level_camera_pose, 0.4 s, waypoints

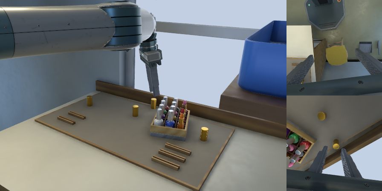R 55 332 908, 18 98 4, -25 0 97, 42. L -623 94 758, 0 100 0, -93 0 38, 128. Base. Camera 419, 1 36 93, 100 -3 0
R514583477518598504475500597042 L344523440500600500407500538128 B500500500

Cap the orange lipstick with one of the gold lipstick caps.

R513593478515599503480500598042 L344523439
